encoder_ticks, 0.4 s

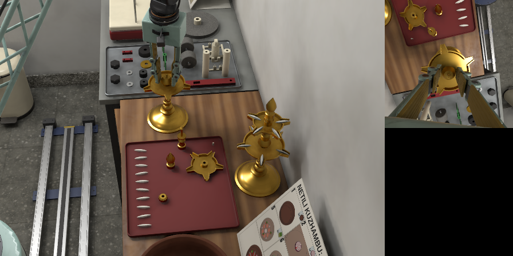R joints 40 43 96 0 41 161, 660 -527 208, 0 0 -100, 35 94 0, 42. Torso joints 220. Camera -563 -461 1283, 67 -9 -74, -11 -99 2
2502,2539,3138,2049,2512,3874,42,220

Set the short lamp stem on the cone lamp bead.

2502,2535,3138,2049,2516,3875,52,220
